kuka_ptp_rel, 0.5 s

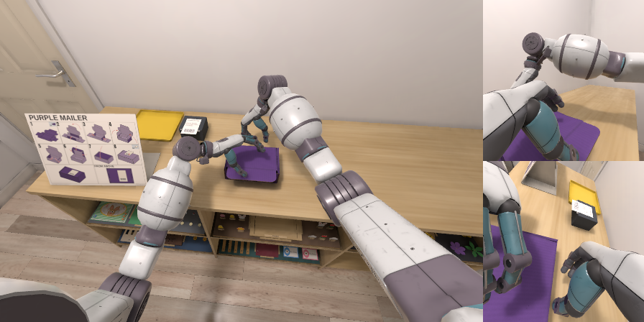R joints 60 5 -34 64 40 -92 -37, 779 -2 97, -15 -32 -94, 35 87 -35, 60, tips 21 18 153, 30 98 154, 6 98 155. L joints 21 14 -9 105 70 -65 -16, 614 14 135, -6 -69 -73, -77 50 -41, 96, tips 22 1 153, 30 -115 154, 6 -115 154. Torso joints 555. Base. Head 6 50. Camera 123 8 711, 64 6 -76, 10 -100 0

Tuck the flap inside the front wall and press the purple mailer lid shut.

R: PTP_REL {A1 0.21, A2 -0.05, A3 -0.29, A4 0.13, A5 0.12, A6 0.02, A7 0.32}
R: GRIP(59.9)
L: PTP_REL {A1 0.11, A2 0.02, A3 0.03, A4 0.15, A5 -0.01, A6 -0.04, A7 0.09}
L: GRIP(95.7)
L: SET_thumb({thumb_x -1.1, thumb_y 0.0, thumb_z 1.3})
